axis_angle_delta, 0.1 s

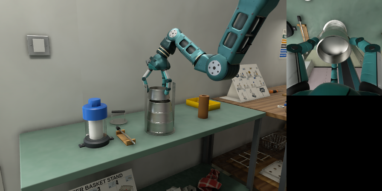R 465 -158 195, 0 0 -100, -89 -46 0, 92, tips 0 -55 152, 47 27 152, -47 27 152. Base. Camera 162 677 363, 41 -89 -22, -91 -42 0

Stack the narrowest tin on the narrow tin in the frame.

position: -1.1 0.5 0.0; gripper: 7.7; thumb: 0.0 0.8 0.0; index: -1.2 -0.7 -0.1; middle: 1.2 -0.7 -0.1
base: 0.0 0.0 0.0
